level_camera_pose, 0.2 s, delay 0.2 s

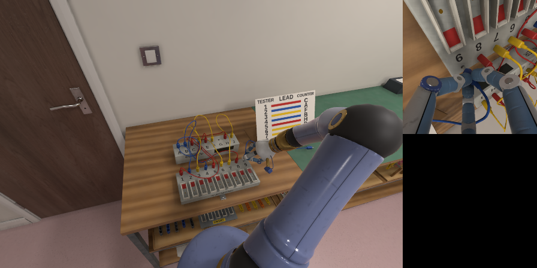R 206 642 519, -51 81 29, -68 -59 43, 3, tips 0 -5 143, 12 4 145, -11 3 145. Base. Head -15 44. Camera 1509, 0 69 72, 100 0 0
R551661380449581529432441543003t500500500i500500500m500500500 B500500500 E500500

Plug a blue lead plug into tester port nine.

R551662380449581529431442543014t500506497i468490476m533492475
